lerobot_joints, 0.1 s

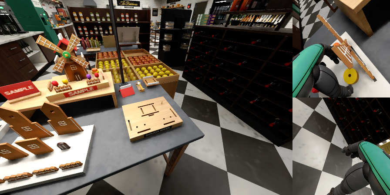R joints 86 135 -45 132 96 -81 43, 278 -487 293, 1 0 -100, 78 -62 1, 96, tips 15 -12 123, 21 106 124, 4 106 125, -13 107 122, -28 104 102. L joints 116 108 -106 78 98 -55 -23, 377 696 75, -1 0 -100, -98 -17 1, 63, tips 15 -8 124, 24 -86 125, 6 -86 125, -10 -41 66, -21 -40 59. Torso joints 209. Base. Head -4 30. Camera 164 -7 449, 77 -7 -63, -8 -100 1
{"right_j1.pos": 85.6, "right_j2.pos": 134.5, "right_j3.pos": -44.7, "right_j4.pos": 131.9, "right_j5.pos": 96.4, "right_j6.pos": -80.8, "right_j7.pos": 43.1, "right_grip.pos": 100, "right_thumb_x.pos": 14.9, "right_thumb_y.pos": -12.0, "right_thumb_z.pos": 123.1, "right_index_x.pos": 21.1, "right_index_y.pos": 105.6, "right_index_z.pos": 124.2, "right_middle_x.pos": 4.0, "right_middle_y.pos": 106.3, "right_middle_z.pos": 125.3, "right_ring_x.pos": -12.5, "right_ring_y.pos": 106.7, "right_ring_z.pos": 121.6, "right_little_x.pos": -28.2, "right_little_y.pos": 104.4, "right_little_z.pos": 102.2, "left_j1.pos": 116.3, "left_j2.pos": 108.0, "left_j3.pos": -105.8, "left_j4.pos": 78.4, "left_j5.pos": 98.4, "left_j6.pos": -54.7, "left_j7.pos": -23.3, "left_grip.pos": 66, "left_thumb_x.pos": 15.3, "left_thumb_y.pos": -7.7, "left_thumb_z.pos": 124.5, "left_index_x.pos": 23.9, "left_index_y.pos": -85.8, "left_index_z.pos": 125.2, "left_middle_x.pos": 6.0, "left_middle_y.pos": -85.9, "left_middle_z.pos": 125.3, "left_ring_x.pos": -9.6, "left_ring_y.pos": -40.7, "left_ring_z.pos": 66.2, "left_little_x.pos": -20.8, "left_little_y.pos": -39.6, "left_little_z.pos": 59.3, "t1.pos": 209.5, "forward.pos": 0.0, "left.pos": 0.0, "turn_left.pos": 0.0, "pan.pos": -4.5, "tilt.pos": 29.6}

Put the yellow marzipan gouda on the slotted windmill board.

{"right_j1.pos": 85.6, "right_j2.pos": 134.5, "right_j3.pos": -44.6, "right_j4.pos": 131.9, "right_j5.pos": 96.4, "right_j6.pos": -80.8, "right_j7.pos": 43.1, "right_grip.pos": 100, "right_thumb_x.pos": 14.9, "right_thumb_y.pos": -12.0, "right_thumb_z.pos": 123.1, "right_index_x.pos": 21.1, "right_index_y.pos": 105.6, "right_index_z.pos": 124.2, "right_middle_x.pos": 3.9, "right_middle_y.pos": 106.3, "right_middle_z.pos": 125.3, "right_ring_x.pos": -12.6, "right_ring_y.pos": 106.7, "right_ring_z.pos": 121.6, "right_little_x.pos": -28.2, "right_little_y.pos": 104.3, "right_little_z.pos": 102.2, "left_j1.pos": 116.0, "left_j2.pos": 107.9, "left_j3.pos": -108.0, "left_j4.pos": 77.8, "left_j5.pos": 99.9, "left_j6.pos": -52.3, "left_j7.pos": -24.2, "left_grip.pos": 57, "left_thumb_x.pos": 15.3, "left_thumb_y.pos": -11.7, "left_thumb_z.pos": 124.5, "left_index_x.pos": 23.9, "left_index_y.pos": -80.8, "left_index_z.pos": 125.2, "left_middle_x.pos": 6.0, "left_middle_y.pos": -80.9, "left_middle_z.pos": 125.3, "left_ring_x.pos": -9.7, "left_ring_y.pos": -40.9, "left_ring_z.pos": 66.3, "left_little_x.pos": -20.8, "left_little_y.pos": -38.6, "left_little_z.pos": 59.3, "t1.pos": 209.5, "forward.pos": 0.0, "left.pos": 0.0, "turn_left.pos": 0.0, "pan.pos": -4.5, "tilt.pos": 29.6}
